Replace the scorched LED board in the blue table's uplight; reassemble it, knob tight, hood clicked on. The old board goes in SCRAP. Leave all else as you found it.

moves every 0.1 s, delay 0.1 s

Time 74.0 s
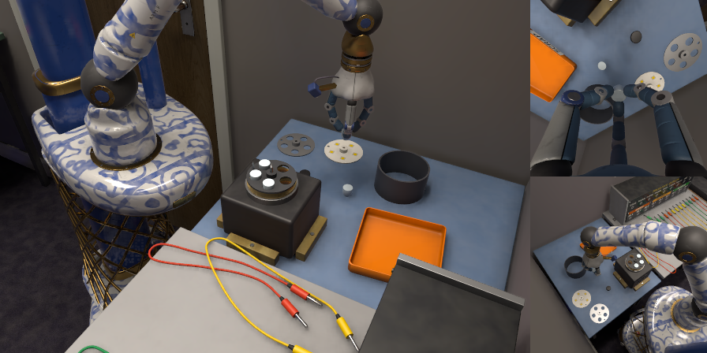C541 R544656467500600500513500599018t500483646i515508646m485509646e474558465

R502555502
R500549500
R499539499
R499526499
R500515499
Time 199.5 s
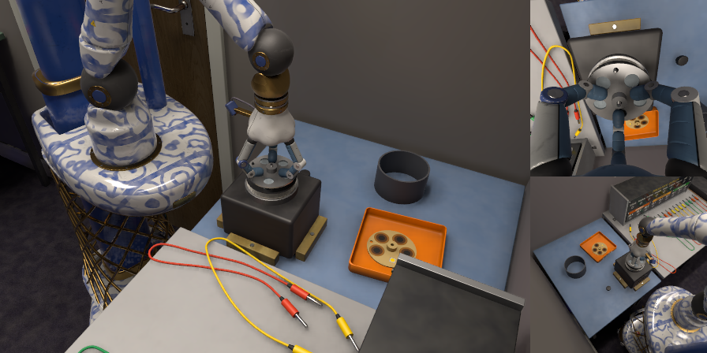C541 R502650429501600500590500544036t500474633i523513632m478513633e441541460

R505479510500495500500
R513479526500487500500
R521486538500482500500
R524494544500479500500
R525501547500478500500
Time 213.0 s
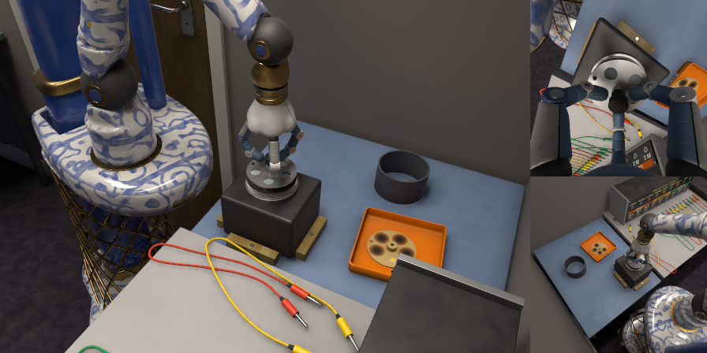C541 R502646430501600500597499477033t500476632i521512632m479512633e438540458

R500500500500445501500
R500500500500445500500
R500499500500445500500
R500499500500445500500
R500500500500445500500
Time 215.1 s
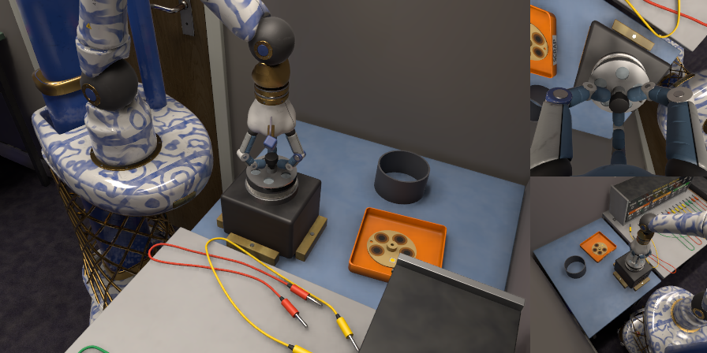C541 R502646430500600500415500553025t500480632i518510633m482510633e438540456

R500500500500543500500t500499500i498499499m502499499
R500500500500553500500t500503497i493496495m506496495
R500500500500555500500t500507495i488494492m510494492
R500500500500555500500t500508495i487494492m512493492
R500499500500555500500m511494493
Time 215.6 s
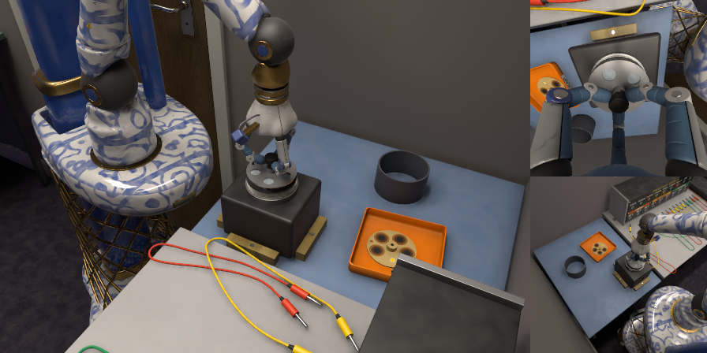C541 R502646430500600500480500598022t500481631i517509632m485509632e438540456

R500499500500555500500
R500499500500556500500i489495493
R500499500500555500500
R500499500500555500500
R500499501500555500500
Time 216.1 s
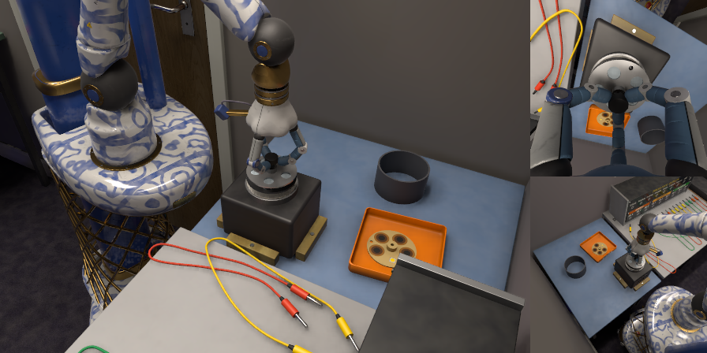C541 R502646430501600500573500569021t500481631i517509632m485509632e438540457

R499499501500555500500
R500499501500555500500
R500499501500554500500
R500499501500555500500
R500499501500555500500
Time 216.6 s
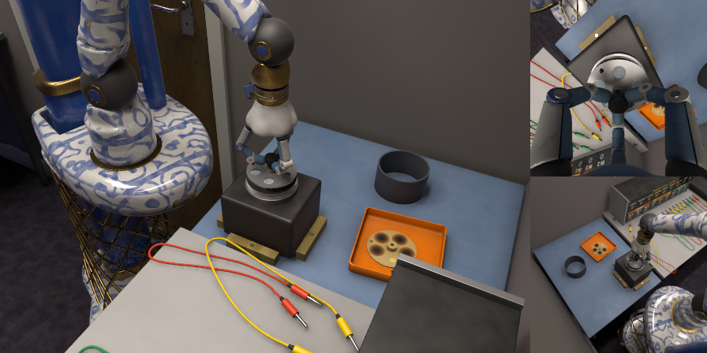C541 R502646430501600500597499476021t500481631i516509632m484509632e439540458

R500499501500556500500
R500499501500556500500
R500499501500555500500m511493492
R500499501500556500500
R500499501500555500500
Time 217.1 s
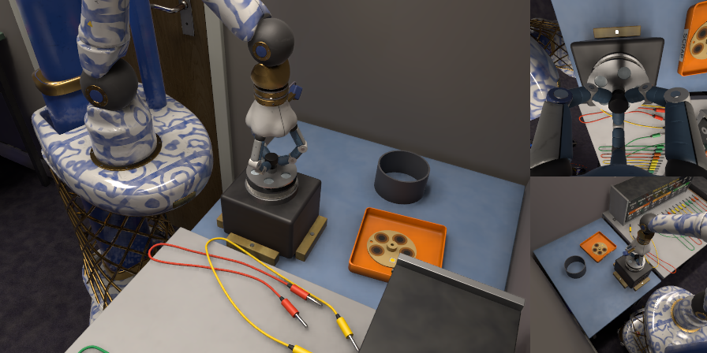C541 R502646430500600500530500405021t500481631i516509632m484509632e439541459

R501499501500555500500
R501499501500555500500
R501499501499555500500
R501499501499556500500
R501499501500555500500
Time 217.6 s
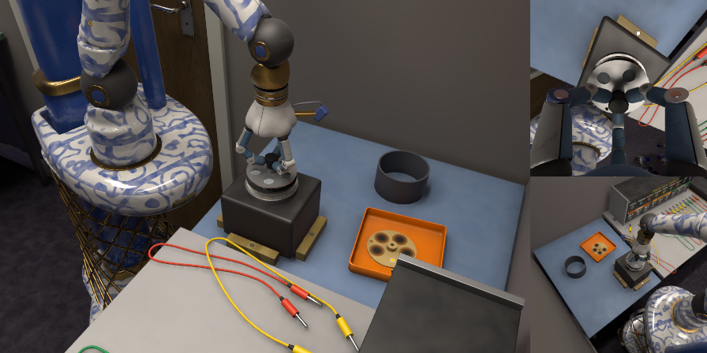C541 R501646430500600500435500424021t500481631i516509632m484509632e440541460

R501499500500554500500
R501499500500556500500
R501499500500556500500e502500506
R501499500500551500500
R501499500499533500500
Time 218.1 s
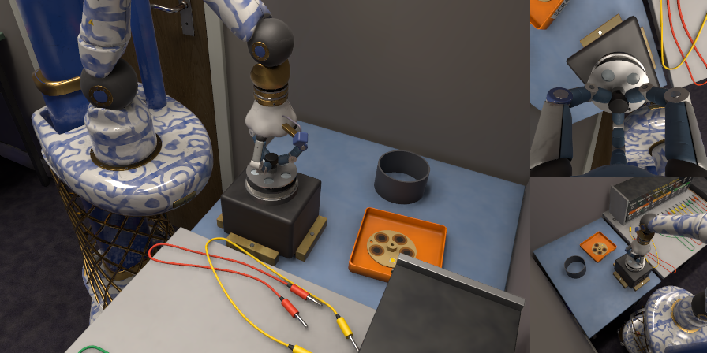C541 R502647430501600501401501513021t500481631i516509632m484509632e440541462

hold
R500499500500502500500
hold
Rt500505497i492495495m508494494
Rt500502499i497498498m503498498
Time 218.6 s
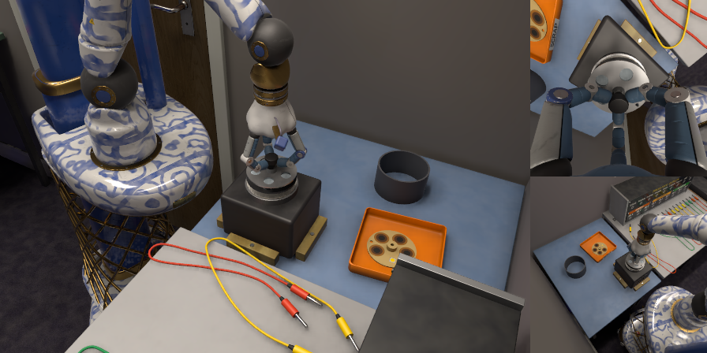C541 R501647430501600500406501533021t500481631i517509632m484509632e440541462

R501499500500499500500t500499500i500501500m500501500
Rt500499500i501501500m499501500
Rt500498500i501501500m499501500
Rt500497500i502501500m498500500
R500500500500496500500t500497500i503501500m497501500
R500500500500478500500i502501499
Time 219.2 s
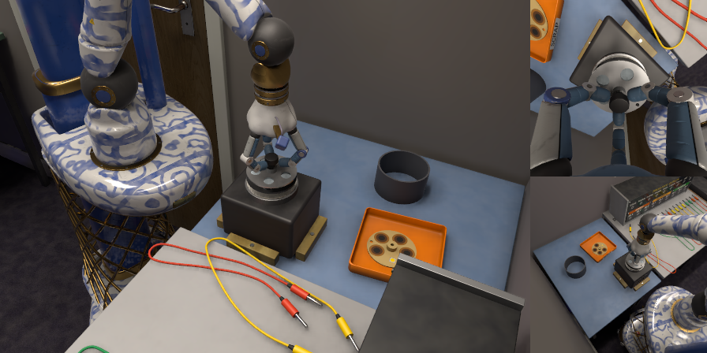C541 R502646430501600500405501530028t500477632i520511632m482510632e440541462

R499500500500458500500i501501500m497502500
R499500500500448500500t500499501
R500500500500445500500t500499501i501501501
R500500500500445500500
R500499500500445500500
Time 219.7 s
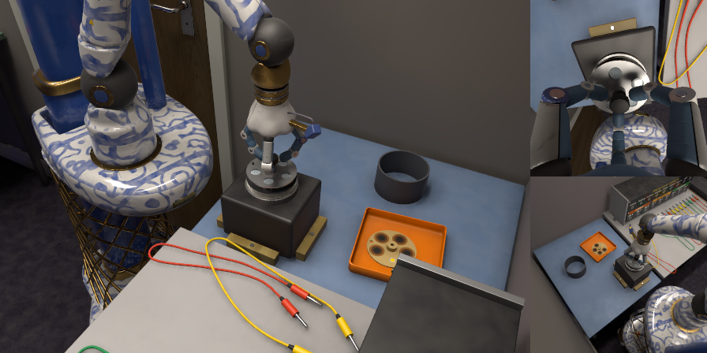C541 R502646430500600500417500445033t500476632i521512632m479512632e440541461

R500499500500445500500
R500500500500445500500
R500500500500445500500
R500500500500445500500
R500500499500444500500
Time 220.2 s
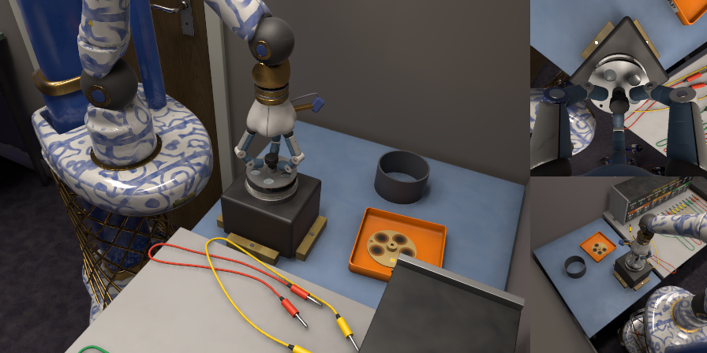C541 R502646430501600500503499400033t500476632i521512633m479512632e439541459

R500500499501445500500
R500500500501445500500
R500500500500445500500
R500499500500444500500
R500499500500445500500
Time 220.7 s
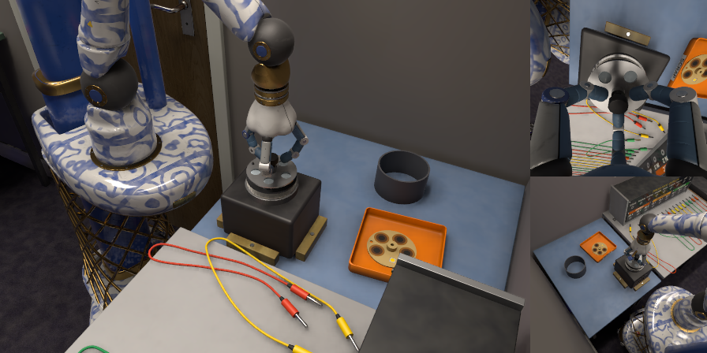C541 R502646430501600500587499450033t500476632i521512633m479512632e439541458

R500500500500446500500
R499500500500445500500
R500500500500445500500
R500500500500445500500
R500500500500444500500
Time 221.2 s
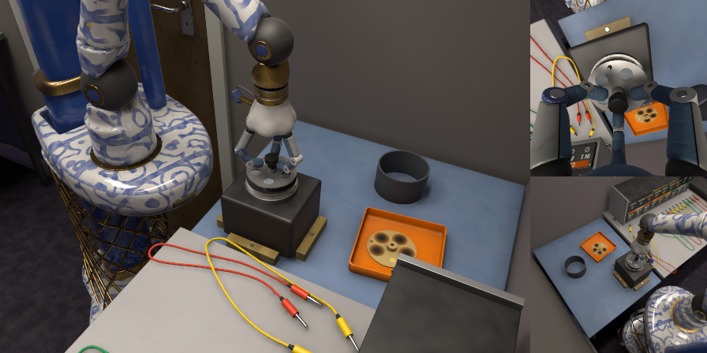C541 R502646430501600500589499546033t500476632i521512633m479512632e438540457

R500500500500445500500
R500500500500445500500
R500500500500445500500
R500499500500445500500
R500499500500444500500
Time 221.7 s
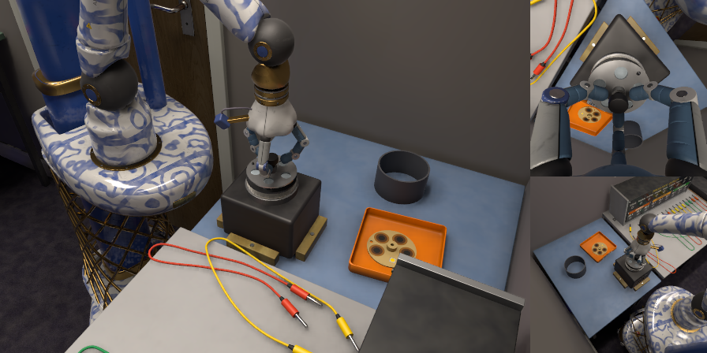C541 R502646430501600500508500600033t500476632i521512633m479512632e438541456

R500500500500444500500e500500502
R500500500500445500500
R500500501500445500500
R499500500500449499500
R499500499500467499500
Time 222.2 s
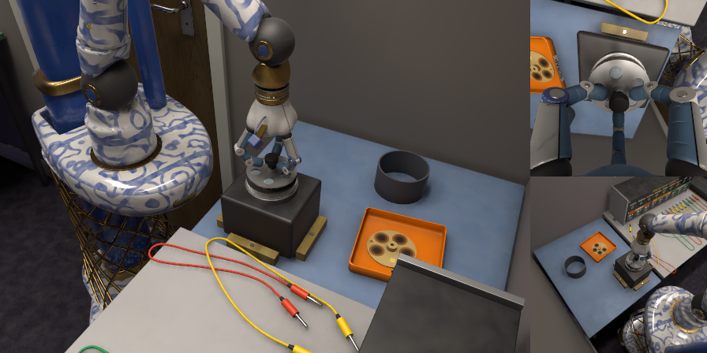C541 R502646430501600500421501561033t500476632i521512633m479512632e438541456

R500499500500488500500
hold
R500500500
Rt500503500i498499500m502499500
Rt500505500i496497500m504498500
Rt500505500m504498500
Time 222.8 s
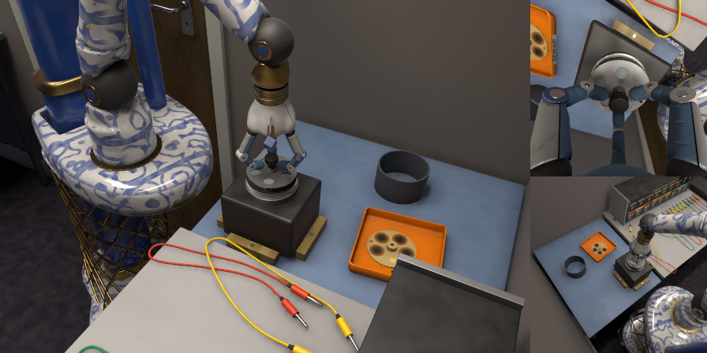C541 R502646430501600500415501552031t500477633i521512633m479512632e438541456

Rt500504500i496497500m504498500
R500500500500504500500t500498500i495498500m504498500
R500500500500522500500i500500499m504498500
R500500500500542500500t500501499i497499498m502499499
R500500500500553500500t500506497i492496495m506496495
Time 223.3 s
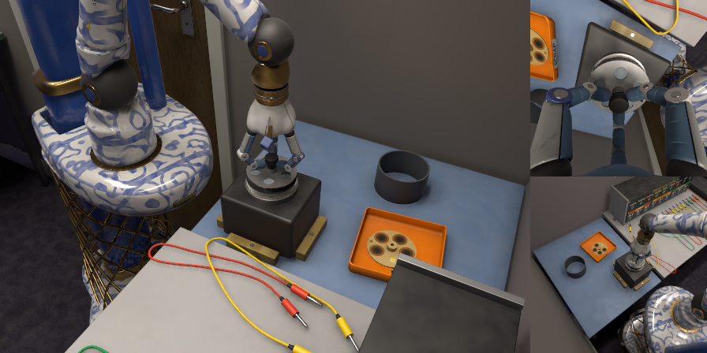C541 R502646430501600500428500569025t500478633i518510633m484510633e438541456

R500500500500555500500t500510495i487494492m510493492
R500500500500556500500t500509495i487493492m511493492
R501500500500556500500
R500499500500555500500
R500499500500555500500
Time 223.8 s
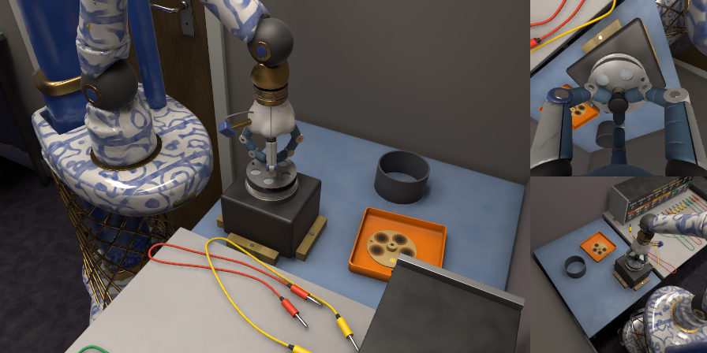C541 R502647430501600500520500598021t500481632i516509632m485510632e438541457

R500500500500555500500i488494492
R500499500501555500500
R500499500501555500500
R500500500500556500500
R500499500500555500500
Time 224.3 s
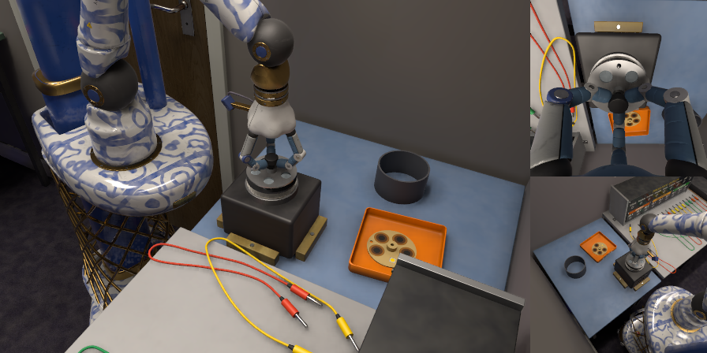C541 R502647430501600500594499535021t500481632i516509632m485510632e438541457

R500499500500555500500
R500500500500555500500
R500499501500556500500
R500499501500555500500
R500499501500555500500
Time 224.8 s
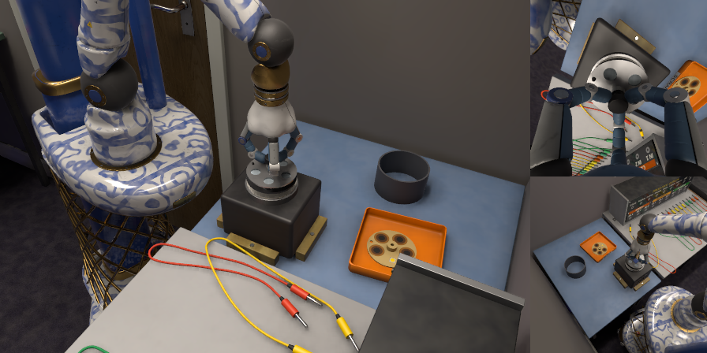C541 R502647430501600500579499439021t500481632i516509632m485510632e439541458

R500499501500554500500
R500499501500555500500
R500499501500555500500
R500499501500556500500
R500499501500556500500
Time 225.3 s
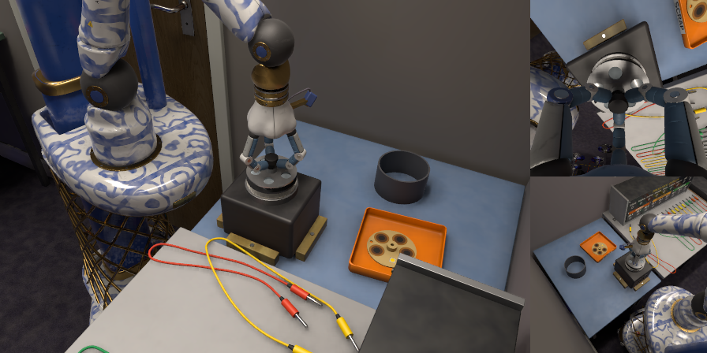C541 R502647430500600500491500400021t500481632i516509632m485510632e439541459

R500499501500554500500e502500506
R501499501499554500500
R501499501499555500500
R500499500500555500500
R501499500500555500500
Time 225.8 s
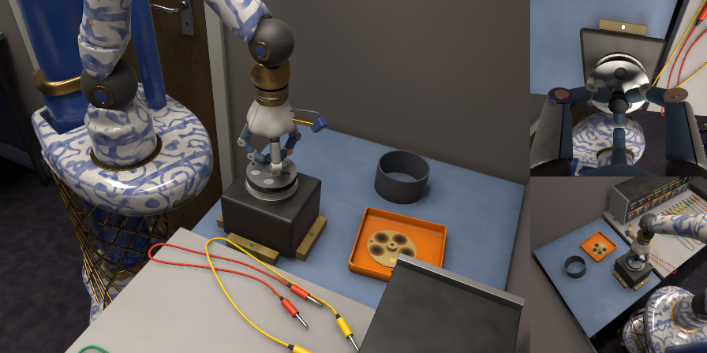C541 R501647430500600500411500455021t500481632i516509632m485510632e440541461

R501499501500556500500
R501499500499552500500
R501499500500533500500
R501499500500512500500
hold
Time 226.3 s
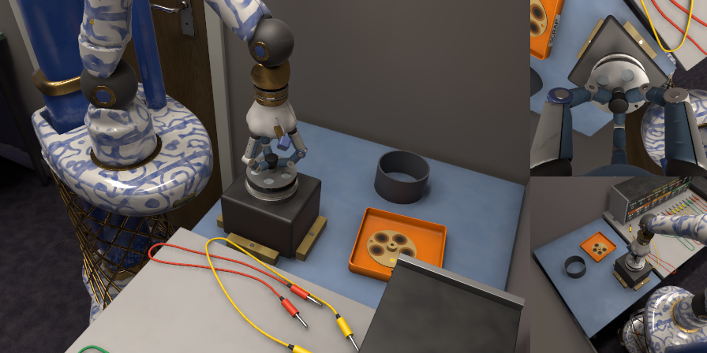C541 R502647430501600500405501532021t500481632i516509632m485510632e441541462

hold
Rt500506497i491495494m508494495
Rt500502499i497498498m503498498
R501499500500499500500t500499500i501500500m499500500
Rt500499500i501500500m499500500
R500500500500499500500t500498500i501501500m499501500
R500500500500496500500t500497499i501501499m498501499
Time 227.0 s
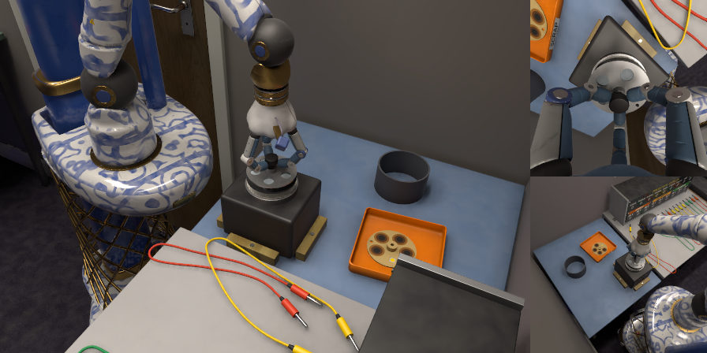C541 R502647430501600500405501532025t500480632i518510633m483511633e441541462

R500500500500477500500t500496499i503501499m497502499
R500500500500458500500t500497500i503501500
R500500500500448500500m497501500
R500500500500445500500m498500501
R500500500500445500500
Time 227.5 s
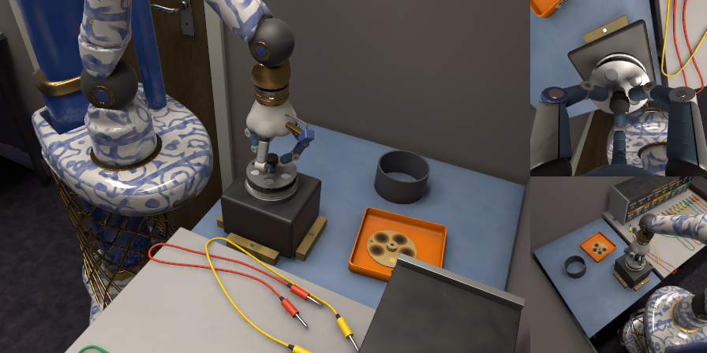C541 R502647430500600500407500462032t500476632i521512632m480513632e440541461

R500499500500444500500t500500501
R500499500500445500500i500501500m499500500
R500500500500446500500
R499500500500445500500
R499500500501444500500
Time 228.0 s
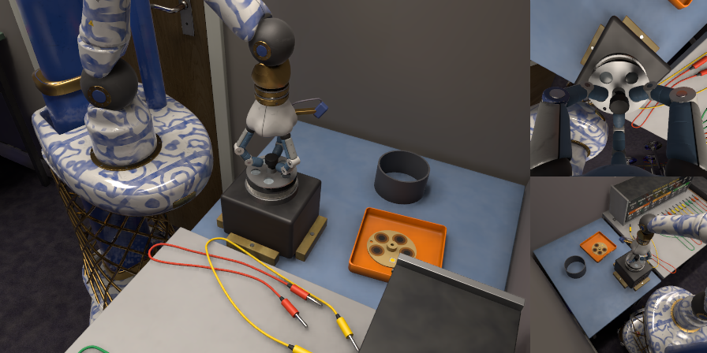C541 R502647430501600499483500401033t500476633i521512632m479513632e439541460

R500500500501445500500
R500500499500445500500
R500500499500445500500
R500500500500444500500
R500500500500445500500
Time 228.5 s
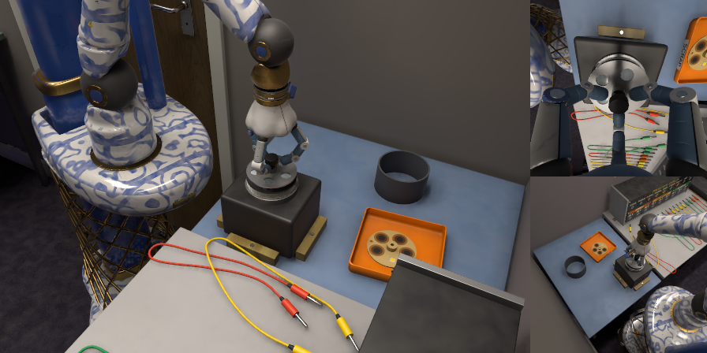C541 R502647430501600500575499433033t500476633i521513632m479513632e439541458

R500499500500445500500
R500499500500444500500
R500500500500444500500
R500500500500445500500
R500500500500446500500
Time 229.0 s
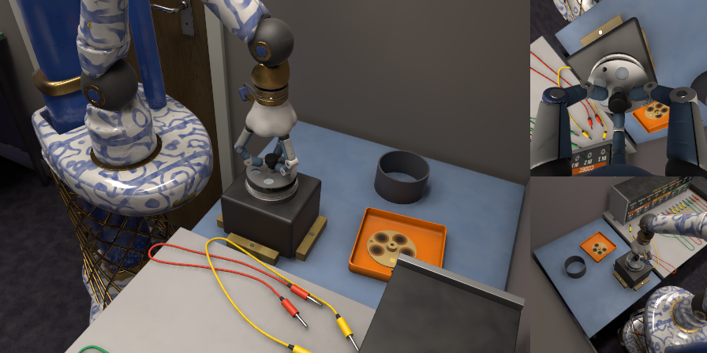C541 R502647430501600500596499528033t500476633i521513632m479513632e438541457

R500500500500445500500
R500500500500445500500
R500500500500445500500
R500500500500446500500
R500500500500445500500
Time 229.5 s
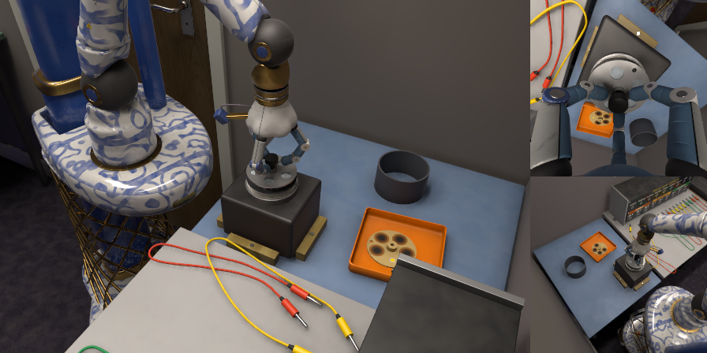C541 R502647430501600500528500596033t500476633i521513632m479513632e438541456

R500499500500445500500
R500499500500444500500e500499502
R500500500500444500500
R500500501500445500500
R499500500500449500500
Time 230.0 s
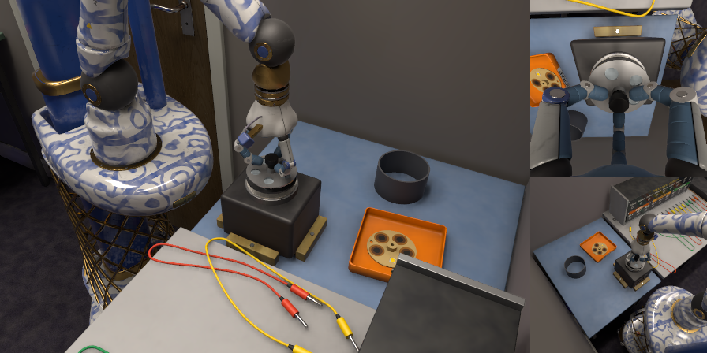C541 R502647430500600500433500574033t500476633i521513632m479513632e438541456

R499499499500467499500
hold
R500500500500498500500
hold
Rt500503500i498498500m502498500
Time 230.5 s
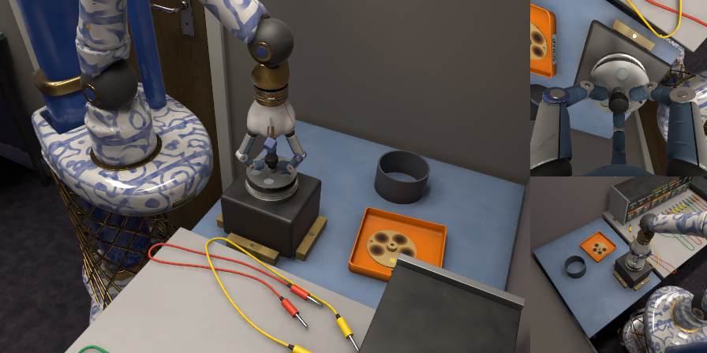C541 R502647430501600500414500552033t500476633i521513632m479513632e438541455

R500500500500501500500t500505500i496497500m504497500
Rt500505500
Rt500504500i496498500m504498500
R500499500500504500500t500498500i500501500m504498500
R500499500500522500500i501500500m504498500
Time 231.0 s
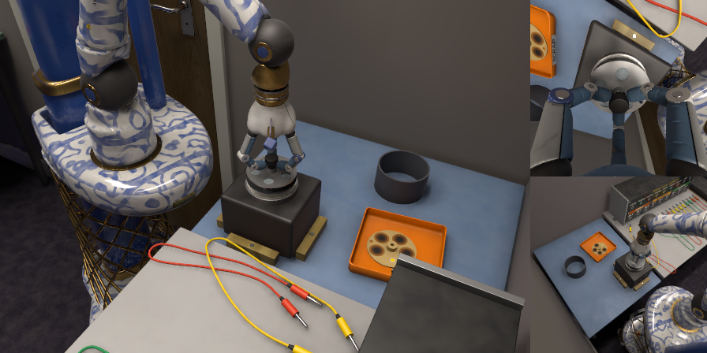C541 R502647430501600500416500554024t500480633i518510633m483510633e438541455

R500500500500542500500t500501498i497498498m502499498
R500500500500553500500t500506496i491495495m506496495
R500500500500556500500t500510495i487493492m510493492
R500500500500556500500t500510495i487493492m511492492
R500499500500556500500i489493493
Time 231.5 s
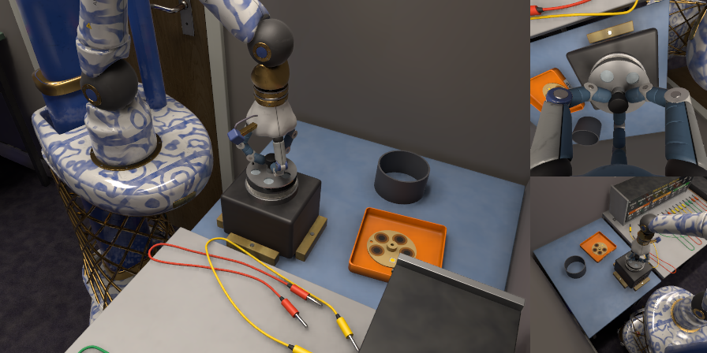C541 R502647430501600500489500599021t500481632i516509632m485510631e438540456

R500499500500556500500
R500499500500555501500
R499499500500555500500i489494493m510493493
R499500500500555500500
R499499500500556500500
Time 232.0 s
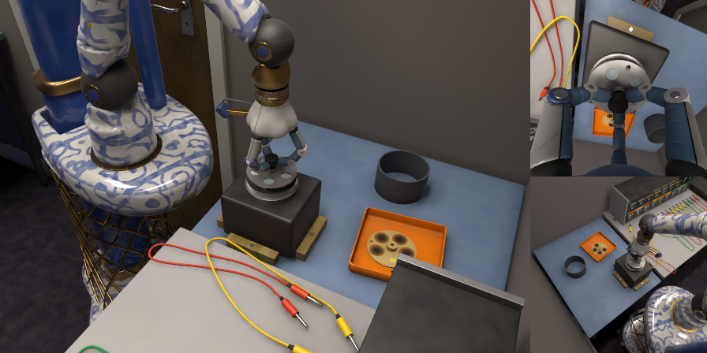C541 R502647430501600499578500562021t500481632i516510632m485510632e438540457

R500499501501556500500
R500500501500555500500
R500500501500555500500
R500499501500555500500
R500499501500554500500
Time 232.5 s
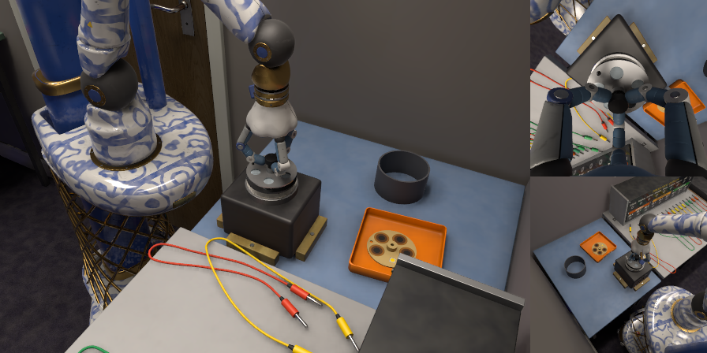C541 R502647430500600500594500465021t500481632i515510632m485510632e439541458

R500499501500554500500
R500499501500555500500
R500499501500556500500
R500499501500556500500
R500499501499555500500
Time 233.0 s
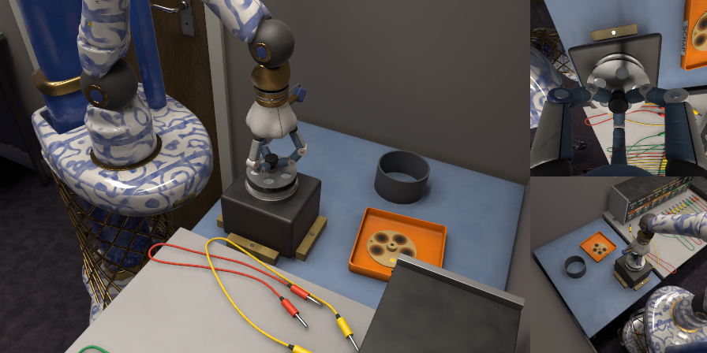C541 R502647430500600501520500402021t500481632i515510632m485510632e440541459

R500499501499555500500
R500499501500555500500
R501499501500555500500
R501499501499556500500
R501499501499555500500e501500506
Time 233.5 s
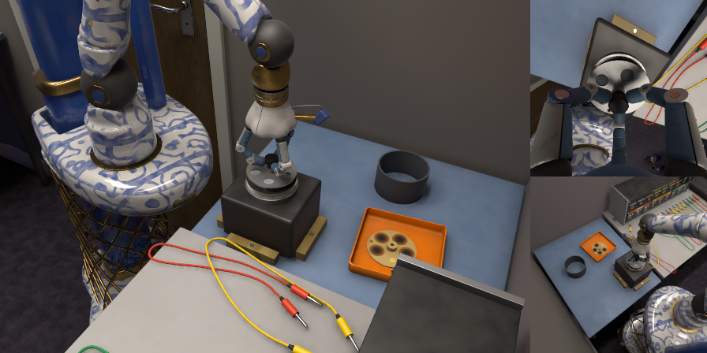C541 R501647430500600500428500430021t500481632i516510632m485510632e440541460

R501499501500556500500
R501499500500555500500
R500500500499555500500
R500500500499551500500
R500499500500533500500
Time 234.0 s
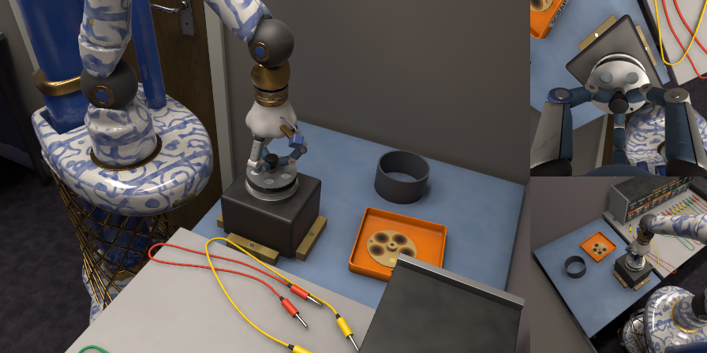C541 R502647430501600500402501522021t500481632i516510632m485510632e441541462

Ri489492492m511494493
R500499500500502500500t500506496i491493493m509495494
Rt500505497i493494495m507496496
hold
Rt500504498i494496497m505496497
R501500500500499500500t500502499i498499499m502499499
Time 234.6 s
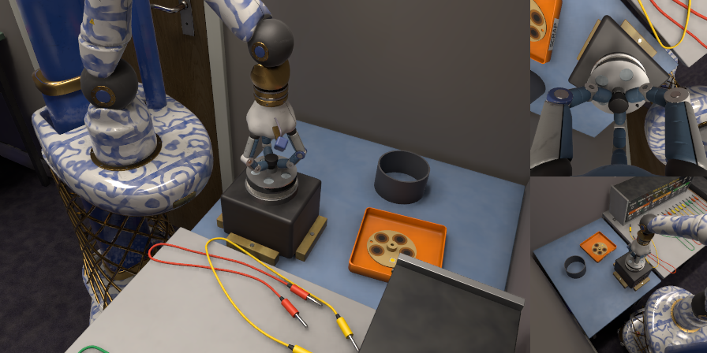C541 R501647430501600500406501533022t500481632i516509632m485510632e441541462

Rt500499500i500501500m500501500
R500500500i501500500m499501500
Rt500498500i501500500m499500500
R500500500t500497499i502500499m498501499
R500500500500496500500t500496499i503501499m497502499
R500500500500478500500t500497500i503502500
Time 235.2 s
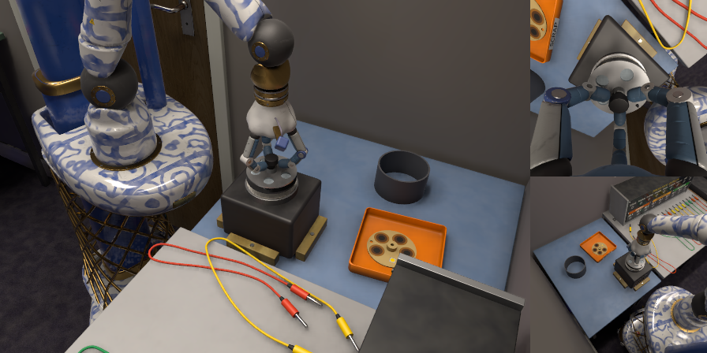C541 R502647430501600500405501530028t500477632i519511632m483512632e441541462

R500500500500458500500i502501500m497501500
R500500500500447500500m498500501
R500499500500445500500m498499501
R500499500500444500500
R500500500500444500500
